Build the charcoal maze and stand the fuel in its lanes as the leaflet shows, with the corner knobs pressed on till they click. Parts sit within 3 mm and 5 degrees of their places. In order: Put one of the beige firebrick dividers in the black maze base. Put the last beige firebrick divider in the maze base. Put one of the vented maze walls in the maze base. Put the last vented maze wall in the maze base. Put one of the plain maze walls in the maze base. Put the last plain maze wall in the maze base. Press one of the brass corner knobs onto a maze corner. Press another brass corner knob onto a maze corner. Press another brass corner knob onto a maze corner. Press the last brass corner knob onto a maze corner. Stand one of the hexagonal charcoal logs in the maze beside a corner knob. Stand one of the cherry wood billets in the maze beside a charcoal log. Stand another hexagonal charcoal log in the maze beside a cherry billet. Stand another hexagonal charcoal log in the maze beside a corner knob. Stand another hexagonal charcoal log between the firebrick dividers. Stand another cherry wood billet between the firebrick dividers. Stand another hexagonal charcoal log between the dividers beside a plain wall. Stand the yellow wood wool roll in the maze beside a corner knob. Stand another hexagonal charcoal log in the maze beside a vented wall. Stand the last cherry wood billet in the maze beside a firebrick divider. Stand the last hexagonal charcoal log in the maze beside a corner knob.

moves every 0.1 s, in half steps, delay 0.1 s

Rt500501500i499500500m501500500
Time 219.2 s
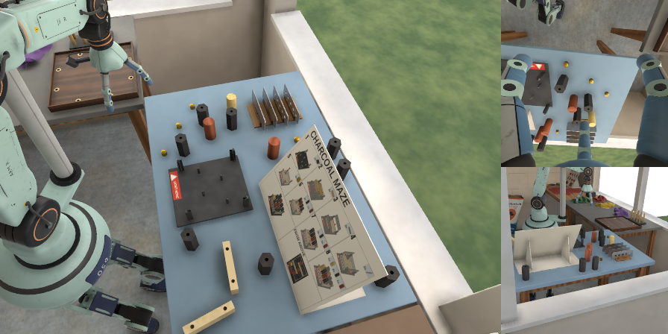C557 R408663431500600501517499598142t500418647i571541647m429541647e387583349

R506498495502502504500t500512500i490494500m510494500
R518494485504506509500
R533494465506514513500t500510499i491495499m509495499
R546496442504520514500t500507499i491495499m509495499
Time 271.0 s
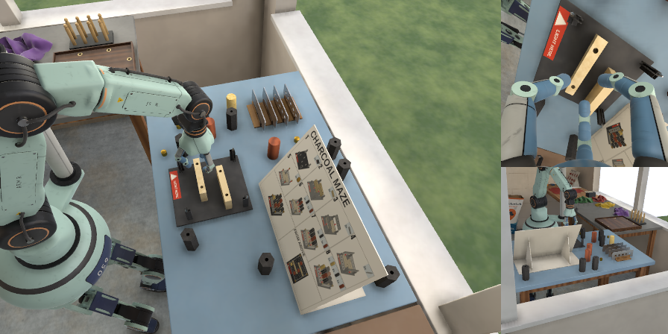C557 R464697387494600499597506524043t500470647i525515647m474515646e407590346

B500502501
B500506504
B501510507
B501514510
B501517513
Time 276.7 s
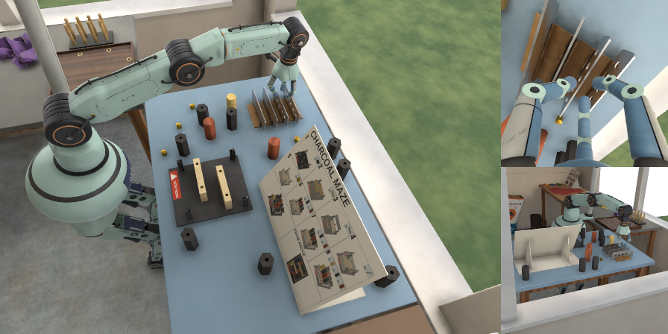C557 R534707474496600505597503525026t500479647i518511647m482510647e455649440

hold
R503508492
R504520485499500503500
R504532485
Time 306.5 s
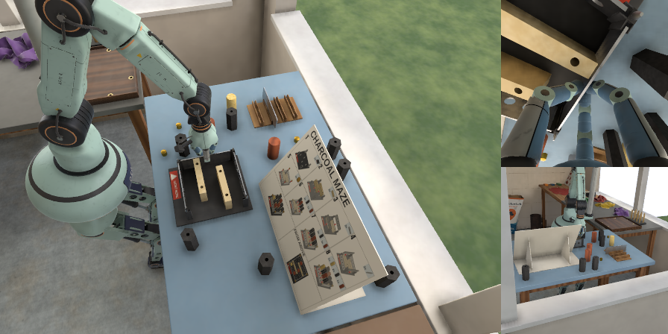C557 R467717407500600496478503597000t500490647i506503646m494504645e411589411

hold
R500502500501500502500t499510495i494493496m508495495
Rt500503498i498498498m503498498
Rt500499500i501501500m499500500
Rt500497500i503501500m497501500
Rt500495500i504502500m496502500
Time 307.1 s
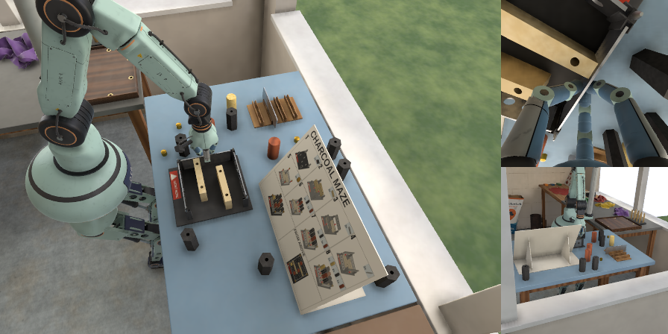C557 R467717407499600497478503597002t500488647i507504646m494504646e411589411

R500502500t500490500i510506500m490505501
Rt500493500
Rt500497500i506504500
hold
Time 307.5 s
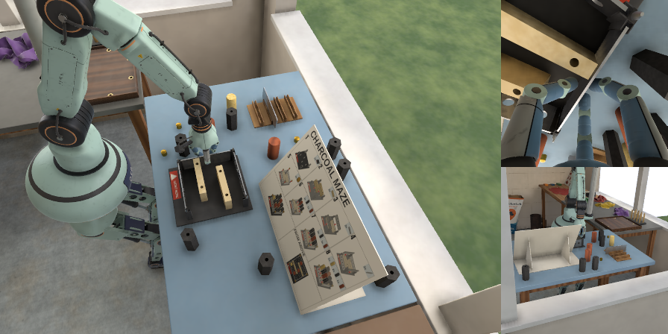C557 R467717407499600497478503597020t500479647i515509646m486508646e411589411

hold
R500496500
R500482500
R501462502t500499500i501500500m499501500
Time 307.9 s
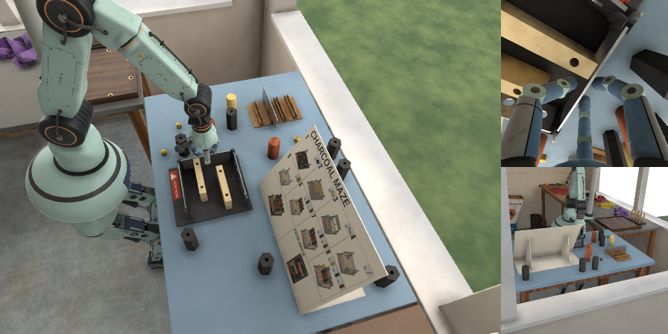C557 R467717407499600497478503597024t500480647i517510646m483510647e411589411

R505442506500504500500
R513434514500510500500
R534454537500526500500
R557478562502542499500
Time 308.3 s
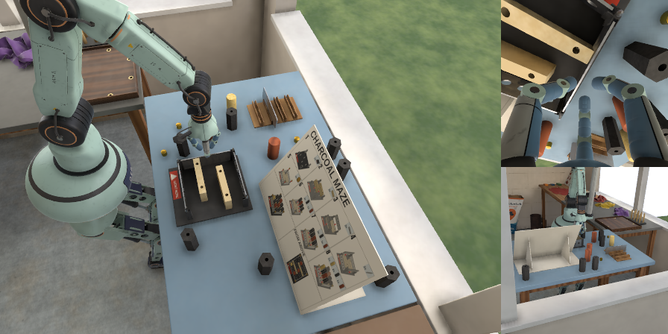C557 R468706408500600497481503598025t500479647i518510646m482510647e404586411

R570494578501552497500
R574500581501558497500
R575502582501558497500
R574504581502558499500
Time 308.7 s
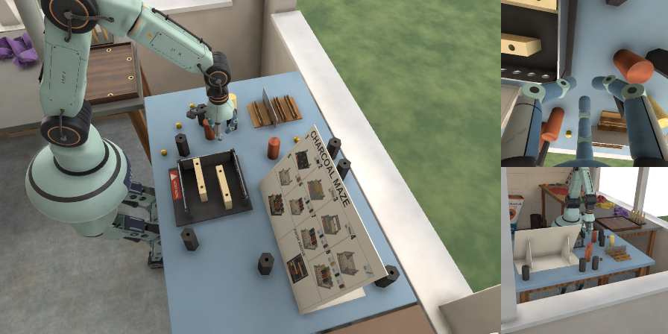C557 R482703424500600497518503598026t500479647i518510646m482511647e412590415

R575504582502558499500
R575502582503558497500
R573502583503558497500
R572502581501558497500
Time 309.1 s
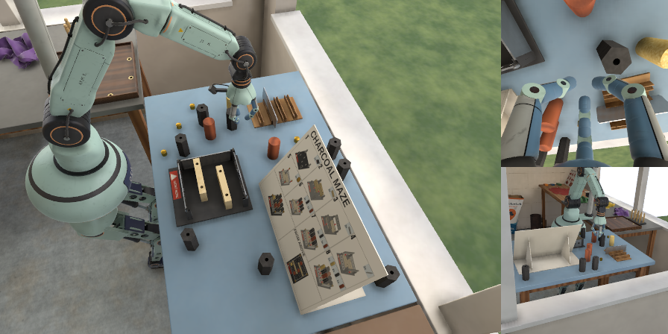C557 R498703442499600498558502582026t500479647i518510646m482511647e425599422

R575502582501558497500
R575504582503558497500
R570504578504554498500
R563506570502550499500
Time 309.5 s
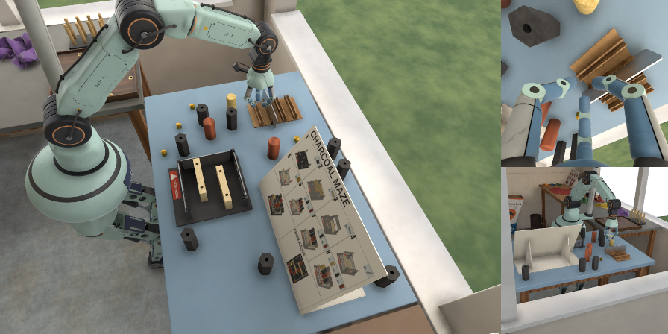C557 R514703459500600499587501550026t500479647i518510646m482511647e438612431

R543516546501534497500
R522526525501518497500
R508518507
R503506501
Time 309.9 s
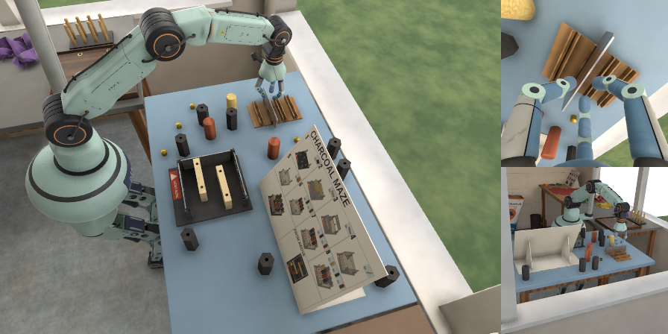C557 R523707470500600500597500525026t500479647i518510646m482511647e445625437

hold
hold
R503510492
R505522487500502500500
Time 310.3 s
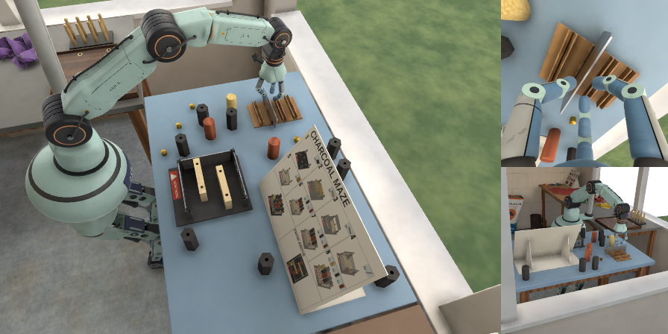C557 R524707470500600500597500525026t500479647i518510646m482511647e446626437

R503534488
R503540492
R500536496
R499530498t500506500i496498500m504497500
